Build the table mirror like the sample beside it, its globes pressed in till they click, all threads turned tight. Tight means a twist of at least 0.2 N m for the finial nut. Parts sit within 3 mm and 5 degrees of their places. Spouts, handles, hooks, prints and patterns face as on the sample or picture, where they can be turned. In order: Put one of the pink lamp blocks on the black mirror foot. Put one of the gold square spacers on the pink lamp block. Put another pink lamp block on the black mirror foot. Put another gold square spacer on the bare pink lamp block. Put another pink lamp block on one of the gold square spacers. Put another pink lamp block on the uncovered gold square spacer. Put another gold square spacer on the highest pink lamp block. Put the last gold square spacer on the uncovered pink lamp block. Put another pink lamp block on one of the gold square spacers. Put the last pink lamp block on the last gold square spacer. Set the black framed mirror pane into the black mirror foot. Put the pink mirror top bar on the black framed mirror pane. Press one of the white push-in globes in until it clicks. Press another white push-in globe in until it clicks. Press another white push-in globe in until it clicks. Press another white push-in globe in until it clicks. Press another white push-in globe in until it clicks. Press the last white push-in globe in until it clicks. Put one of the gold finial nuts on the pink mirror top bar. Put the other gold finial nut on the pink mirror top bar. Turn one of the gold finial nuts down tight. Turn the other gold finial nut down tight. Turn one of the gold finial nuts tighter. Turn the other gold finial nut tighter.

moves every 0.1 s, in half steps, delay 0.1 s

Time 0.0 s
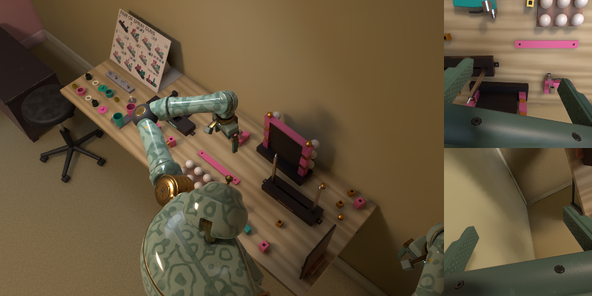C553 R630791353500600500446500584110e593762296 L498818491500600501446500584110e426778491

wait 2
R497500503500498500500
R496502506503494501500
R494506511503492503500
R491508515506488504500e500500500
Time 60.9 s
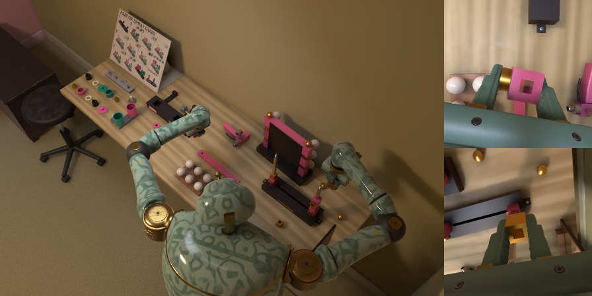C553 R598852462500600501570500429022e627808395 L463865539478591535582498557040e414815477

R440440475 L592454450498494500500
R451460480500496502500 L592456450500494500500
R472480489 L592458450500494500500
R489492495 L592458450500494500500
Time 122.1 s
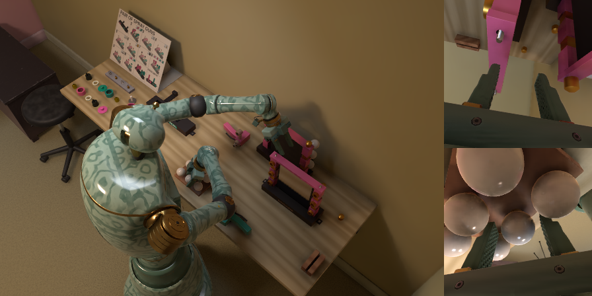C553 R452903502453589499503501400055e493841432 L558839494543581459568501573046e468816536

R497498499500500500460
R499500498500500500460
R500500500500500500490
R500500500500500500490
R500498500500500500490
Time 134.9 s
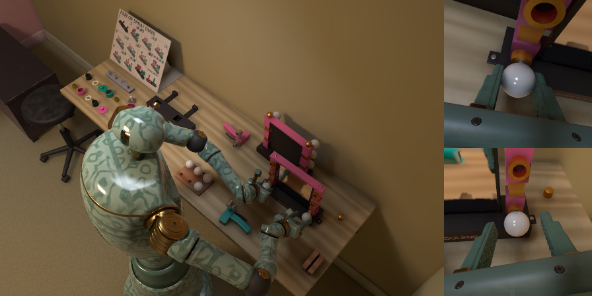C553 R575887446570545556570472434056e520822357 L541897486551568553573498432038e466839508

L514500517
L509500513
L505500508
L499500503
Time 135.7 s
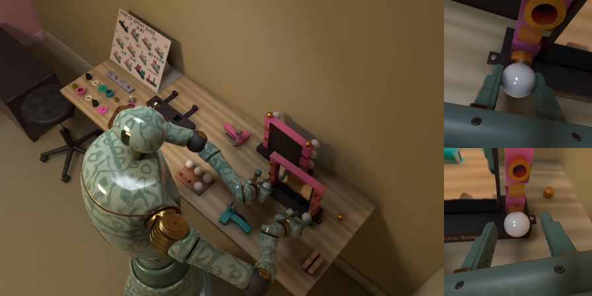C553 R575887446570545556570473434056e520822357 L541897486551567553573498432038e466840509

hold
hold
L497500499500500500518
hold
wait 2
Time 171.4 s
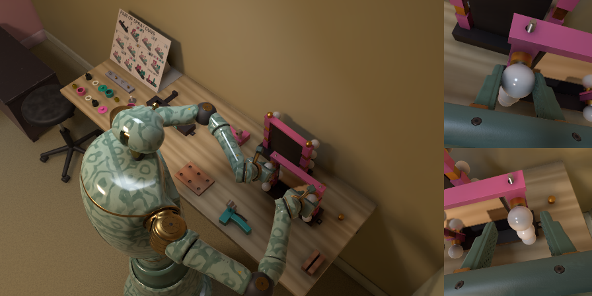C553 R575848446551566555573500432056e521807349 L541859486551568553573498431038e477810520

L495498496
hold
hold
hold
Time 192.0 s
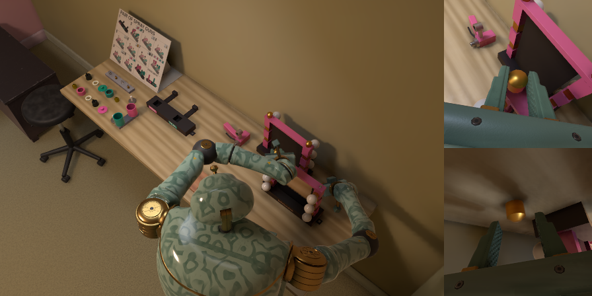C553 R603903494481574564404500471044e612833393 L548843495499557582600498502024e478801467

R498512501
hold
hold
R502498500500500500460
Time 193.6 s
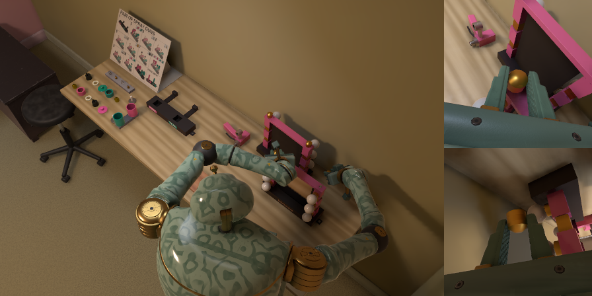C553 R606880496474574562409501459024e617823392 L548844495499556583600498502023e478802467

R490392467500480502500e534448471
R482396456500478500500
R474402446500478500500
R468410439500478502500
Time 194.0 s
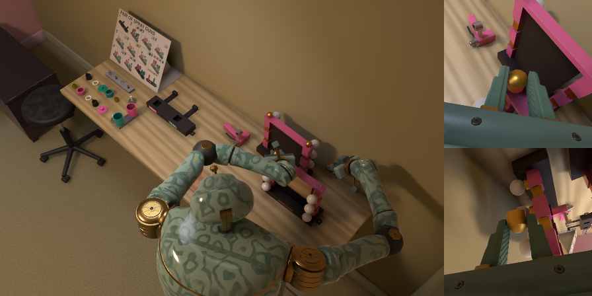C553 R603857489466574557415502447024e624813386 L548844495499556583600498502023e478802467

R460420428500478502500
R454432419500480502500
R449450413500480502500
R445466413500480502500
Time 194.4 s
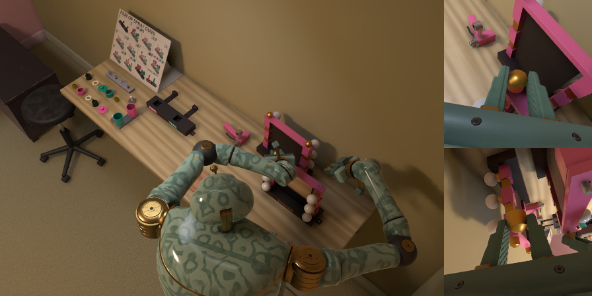C553 R595842473458574552423502436024e630806375 L548844495499556583600498502023e478802467

R449486424498482500500
R457496440498486500500
R475502467
R491500487500496502500
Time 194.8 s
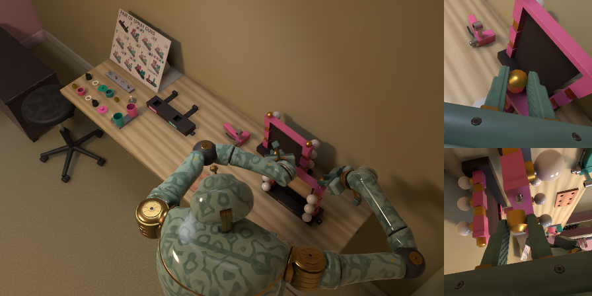C553 R586839459453575547431502428024e632803364 L548844495499556583600498502023e478802467

hold
hold
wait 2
R500500502
hold
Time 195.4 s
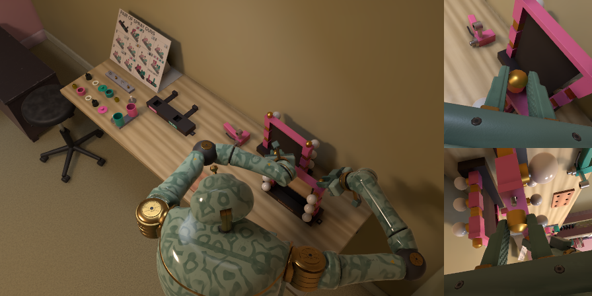C553 R585839458452574546432501427024e632803363 L548844495499556583600498502023e478802467

hold
hold
R498504501497500497500 L498506500498500501514
R498508501495500497500 L498506500496500501500
R497510503495500495500 L500502500490500500500
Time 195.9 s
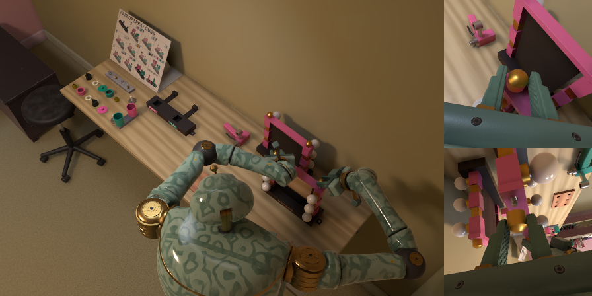C553 R585840459452575546432501427024e632803364 L548844495499557582600498502038e478802467

R498510501495500495500 L500500498482500498500
R498508500 L499500498474500498500
R499506498496500499500 L498502500467500498500
R499510498498500500500 L499502498463500499500
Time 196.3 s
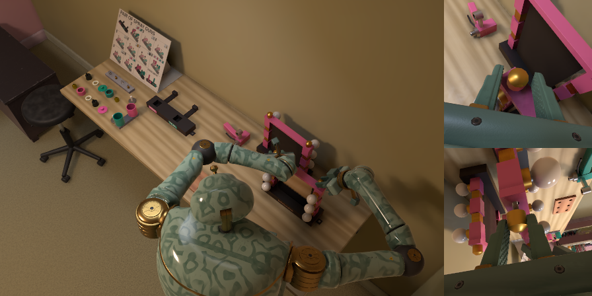C553 R585842459454578543432500427024e631803366 L548845495500566575600498502037e477801467

R498512500 L500502498463500499500
R498516500 L501502496463500499500
R500520500 L500502498461500499500
L500502498461500499500
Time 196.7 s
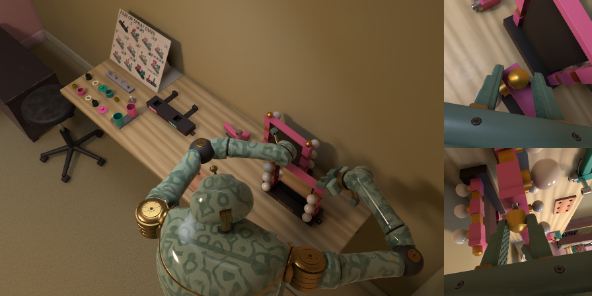C553 R585842459454578543431500427024e631804366 L548845494500584555600498503037e476801468

R500518498 L500500498464500497500
L501500496464500497500
R500518498 L501500496461500499500
L503498497463500499500
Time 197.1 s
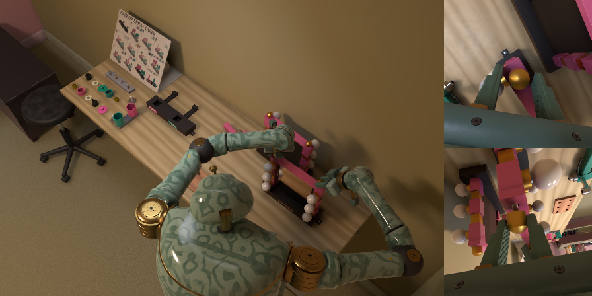C553 R585842459454577543431500427024e631804366 L548845494501595530600498503037e476800468

L503498497465500500500
L500498498471500499500
L500498498478500499500
L502498500488500499500
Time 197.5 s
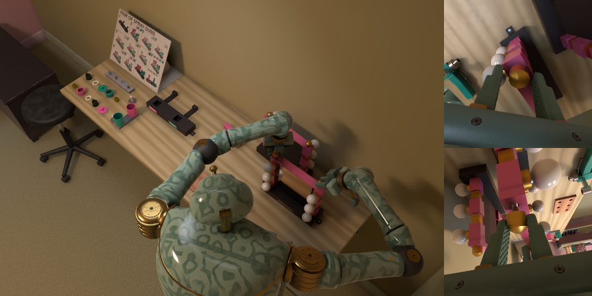C553 R585842459454577544431500427024e631804366 L548845493501600505600499503037e480799466

hold
hold
L500500500500500500500
hold
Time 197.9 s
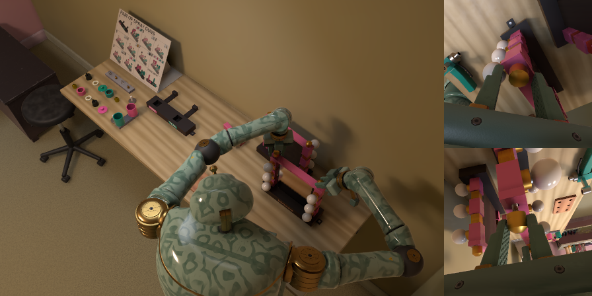C553 R585842459454577544431500427024e631804366 L548845493502600500600498503037e481799466

R500516498 L502500500500494500495
R500510498 L502500500500458500500
R500502498 L501500502500418500500
R500496498 L501500502500398500500
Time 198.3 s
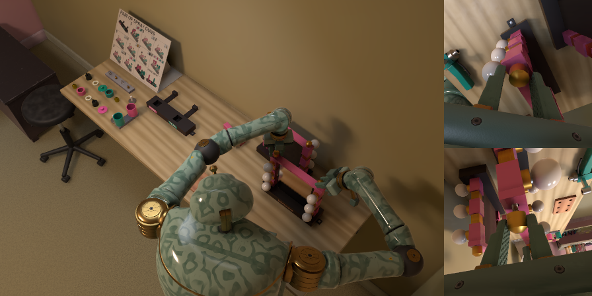C553 R585842459454578543431500427024e631804366 L548845493502600500599498515032e481799466

R500488498 L502498500500396500500
L500498498500396500500
L500498500500394500500
L500498500500394500500e500480500
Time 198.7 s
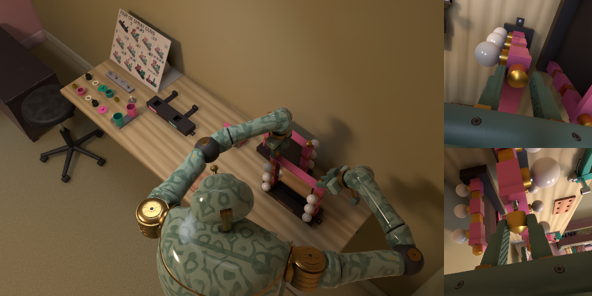C553 R585841459455578542432500427024e631803367 L549845493502600500563499578032e480796466

L500500500498396500500
L498500500500396500500
L498500500500394500500
L498498501500394500500
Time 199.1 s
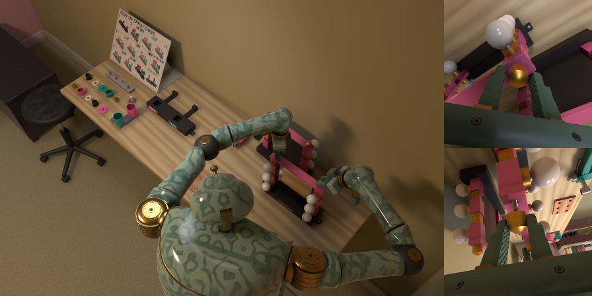C553 R585841459455578542432500427024e631803367 L549845493501600500492500600032e481793466

L498498500500396500500
L498500500500396500500
L498498500500396498500e498480501
L498498500500396498500
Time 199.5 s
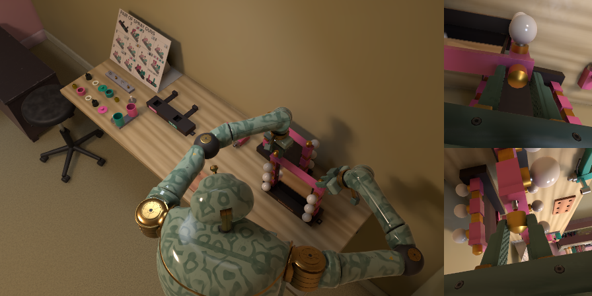C553 R585841459455578542432500427024e631803367 L548845494501600500425500566032e481790466

L498498500500394500500
L499500498498394500500
L498500500500396500500
L498500500500396500500
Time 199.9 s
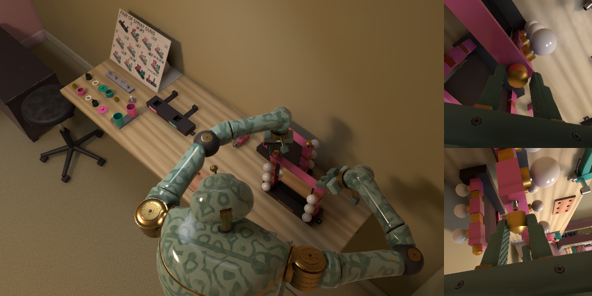C553 R585841459455578542432500427024e631803367 L548845494500600500400500496032e481787466

L499498498500394500500e503478495
L499498498500396498500
L499498498500404500500
L498500500500438500500
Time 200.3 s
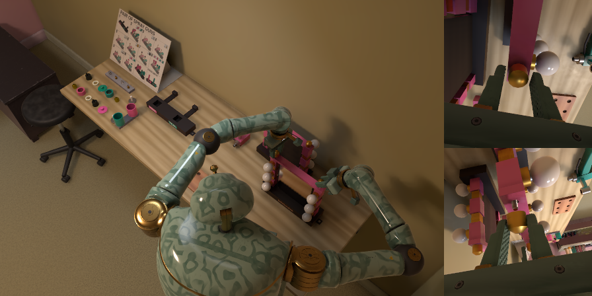C553 R585841459455578542432500427024e631803367 L548845493500600500430500428032e481783465

L500500500500476500500
hold
L500498498500500500467
hold
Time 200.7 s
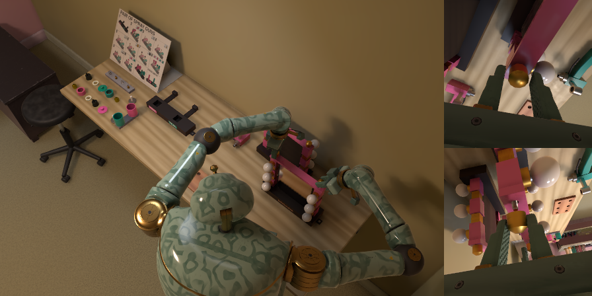C553 R585841459455578542432500427024e631803367 L548845494500600500453500412032e481782465

hold
hold
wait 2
R500498498507500506500 L500498500500546500500
R500500498512500511500 L500498500500592500500
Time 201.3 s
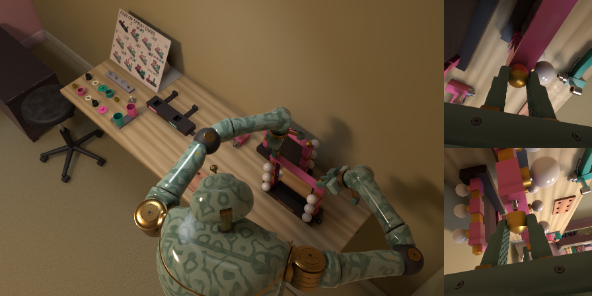C553 R585841459454578543432500427024e631803367 L548845493500600500450500413023e482782465

R501502496514500512500 L500498500500612500500
R500500498514500512500 L500498500500614500500e497514503
R500500498510500509500 L500498500500614500500
R500502498505500505500 L500498500500612500500
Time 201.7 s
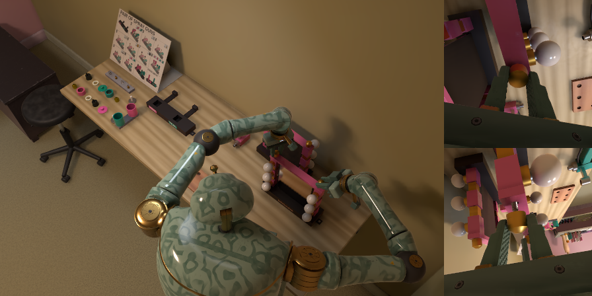C553 R585841459448570550432501427024e632804362 L548845494500600500403501476023e481785466

R499506498 L500498500500612500500
R498510500 L500498498500614500500
R500512500 L500498498500614500500
R500516500500500500500 L500498498500614500500e498512501
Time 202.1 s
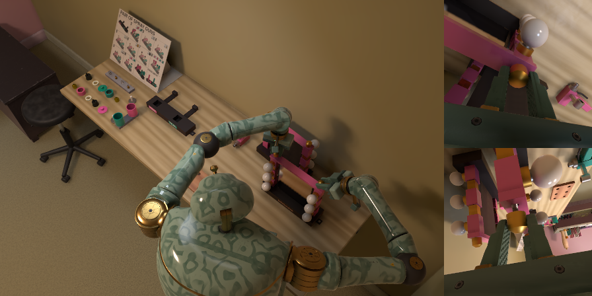C553 R585842459447568551432501427024e632805360 L549845494501600501416501554023e480789466

Re500500500 L500498498500614500500
L500498498500614502500
L500498498500612502500
L499498498500614500500
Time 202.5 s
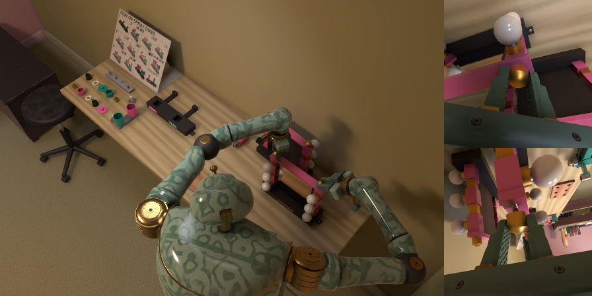C553 R585842459446567552432501427024e632804360 L549845493502600500482500598023e480792466

L499498498500614500500
L498500500500614502500
L498500500500614502500
L498500500500614500500
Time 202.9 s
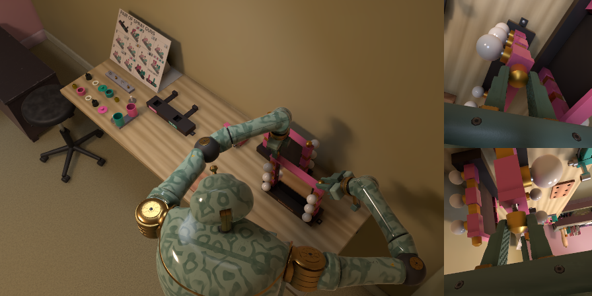C553 R585842459446567552432501427024e632804360 L549845493502600500560499580023e481796466

L498500500500614500500
L498500500500614500500e500508500
L498500500502614500500
L498500500502614500500
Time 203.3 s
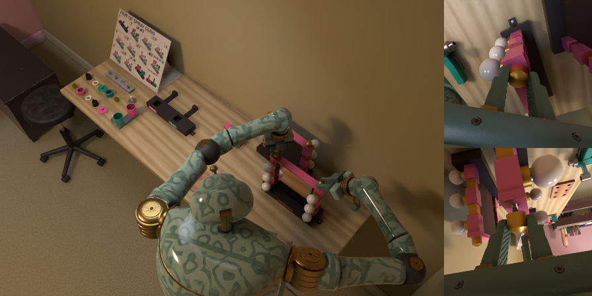C553 R585842459446567552431501427024e632804360 L548845493502600499599498510023e481799466

L498500500500614500500
L498500500500612502500
L498500500500612502500
L498500500500614500500
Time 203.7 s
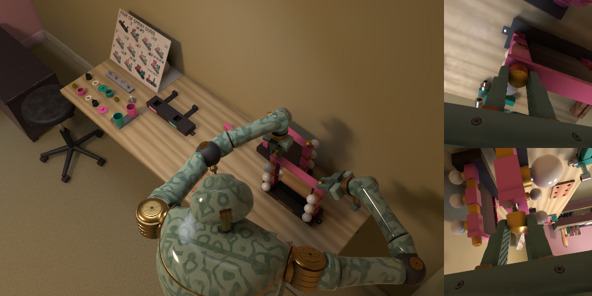C553 R585842459446567552432501427024e632805360 L548845493502600500575499434023e481801465

L498500500500614500500
L498500500500606502510
L500500500500568502500
L500500500500526500500
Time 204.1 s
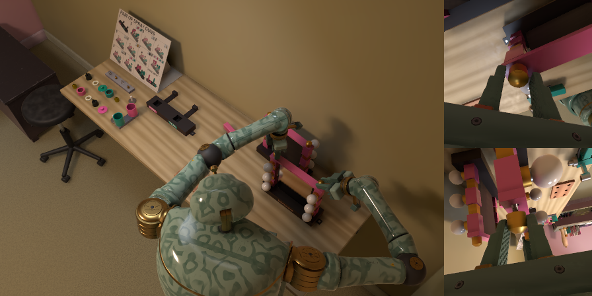C553 R585842459446567552432501427024e632805360 L548845493501600500508500400033e482804464

hold
hold
hold
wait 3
L503500503
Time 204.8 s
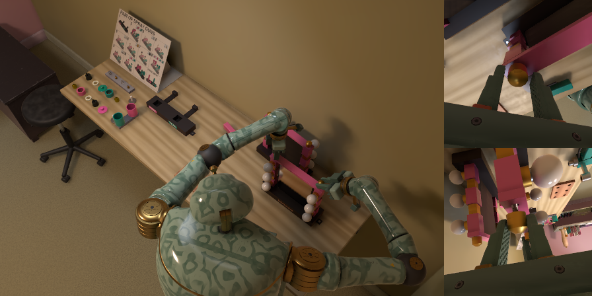C553 R585842459447567552431501427024e632805360 L548845493502600500504500400033e482804464

hold
hold
hold
R500510500 L500500500500456500500
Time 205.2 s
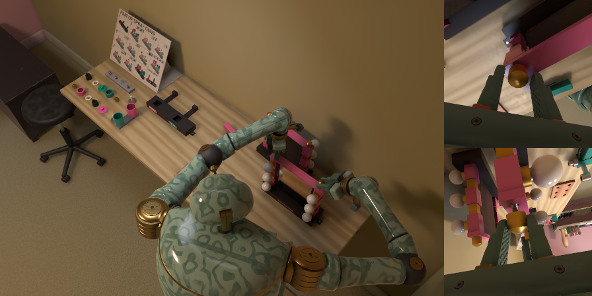C553 R585842459447567552431501427024e632805360 L548845494501600500504500400033e483804464

R500502498 L500500500500410500500
R500494500 L502500500500388500500e495484505
R500488500 L502500499500386500500
R499488498 L500498498498386500500
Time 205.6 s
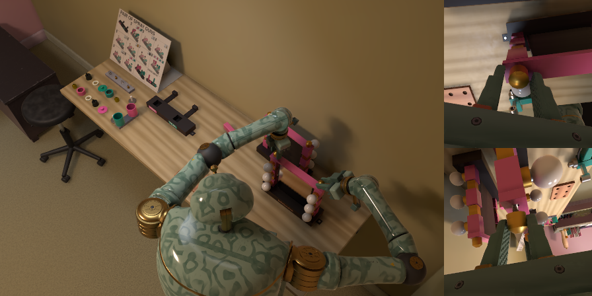C553 R585842459447568551432501427024e632804360 L548845494501600500553499415033e482803464

L499498498498388500500
L500500498500386500500
L500500498500386500500
L500500500500388500500
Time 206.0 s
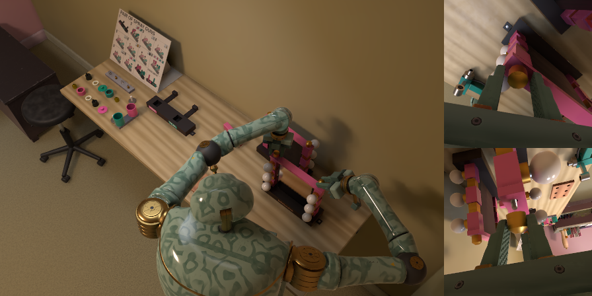C553 R585841459447568551432501427024e632804360 L549845493501600500598498481033e482800465

L500500500500386500500
L500500500500386500500e497482503
L500498500500386500500
L500498500500386500500
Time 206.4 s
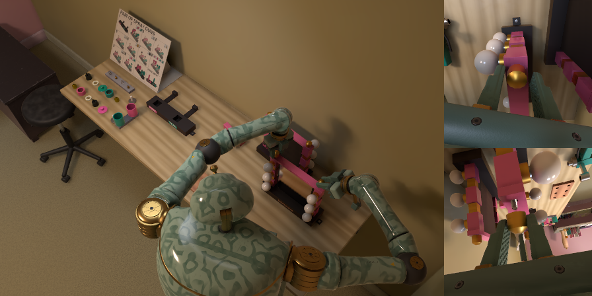C553 R585841459447568551432501427024e632804360 L549845493502600500581499559033e481797466

L500498500500388500500
L500500500500386500500
L500500500500386500500
L498498500500388500500
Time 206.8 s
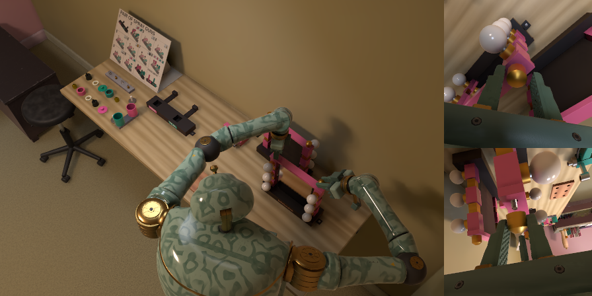C553 R585841459447568551432501427024e632804360 L549845494501600500512499599033e481794466

L498498500500388500500
L498500500500386498500e495480503
L498500500500386498500
L498498501498386500500
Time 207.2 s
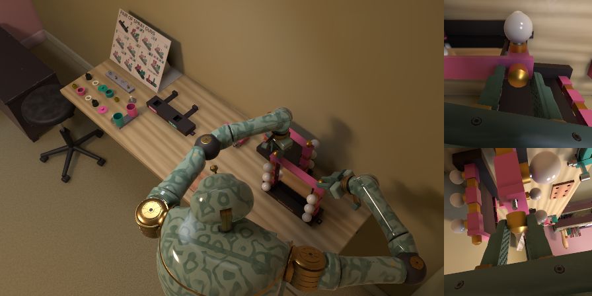C553 R585841459447568551432501427024e632804360 L549845494501600501436500577033e481791466

L498498500498388500500
L499500498500386500500
L498500500500386500500
L498498500500386500500e501480496
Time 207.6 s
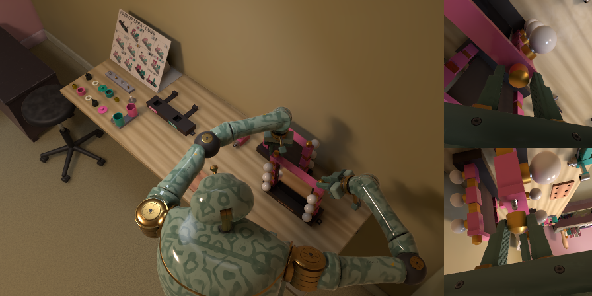C553 R585841459447568551432501427024e632804360 L549845494501600500400501505033e481788466

L499498498500388500500
L499498498500388500500
L499500498500394500500
L498500500500430500500
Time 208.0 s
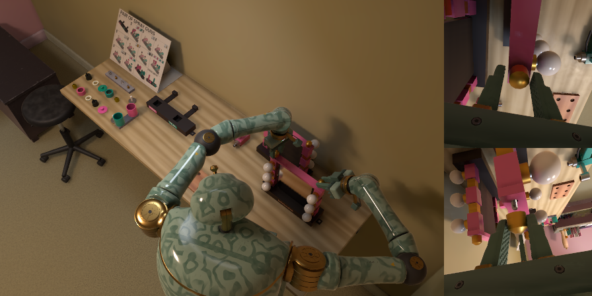C553 R585841459447568551432501427024e632804360 L548846494500600500428500430033e482784465

hold
L500498500
L500498500500500500466
hold
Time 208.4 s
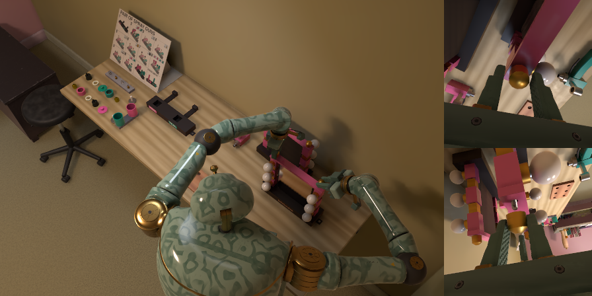C553 R585841459447568551432501427024e632804360 L548846494500600499453500412033e482783465

hold
hold
hold
hold
R500504502 L500500502502546499500
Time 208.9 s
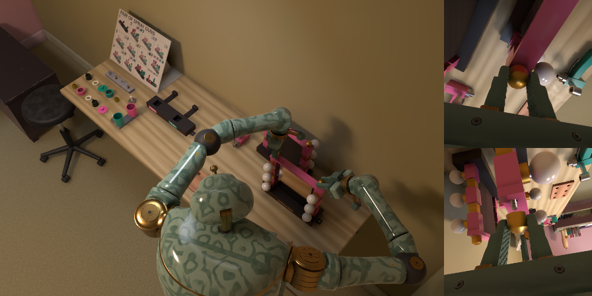C553 R585841459447568551432501427024e632804360 L548846493500600499453499412024e482783465

R500508502 L500500502502592499500e497506505
R500512500 L501500502500614500500
R498514500 L501500502500614500500
R500514500 L501500502500614498500
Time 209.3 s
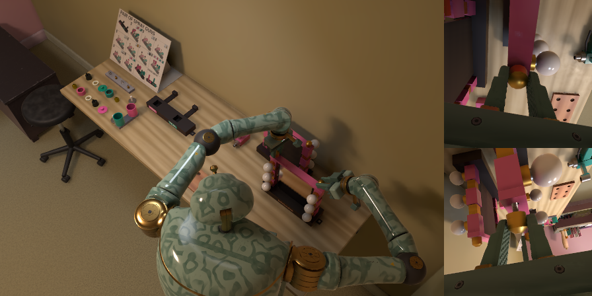C553 R585842459447568551432501427024e632804361 L548846493500600500415500447024e481785465

R500514502 L501500502500614500500
R498506501 L501500502500614500500
L503500503500614500500
L503500503500614500500
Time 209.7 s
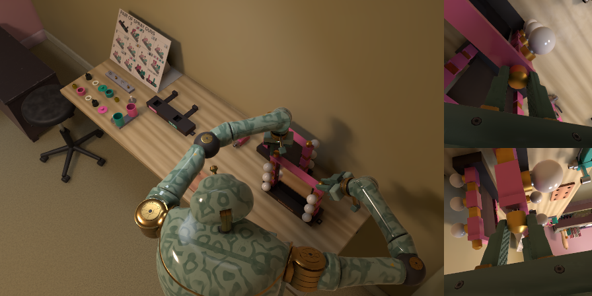C553 R585844459447568551432501427024e632805360 L548845493501600500403500526024e481789466

L503500503500614498500e500510502
L503500503500614498500
L504500501500616500500
L504500501500616500500
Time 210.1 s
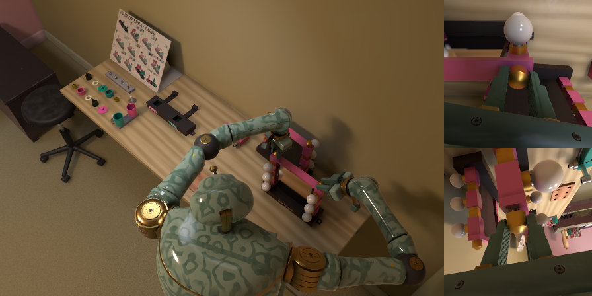C553 R585844459447568551431501427024e632805360 L548845493501600500453500588024e481792466

L504500501500614498500
L504500501500614498500
L502500500500614500500
L502500500500614500500
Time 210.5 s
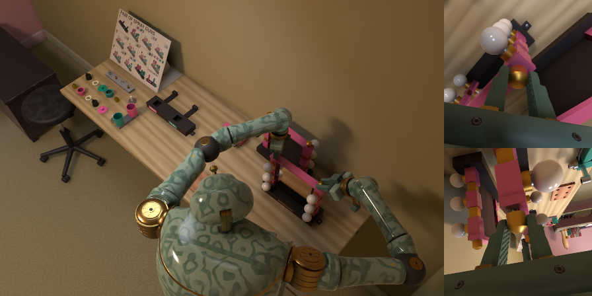C553 R585844459447568551431501427024e632805360 L548845493501600500533499594024e481796466

L502500499500614500500
L502500499500614500500
L502500499498614500500e503506497
L502500500498614500500
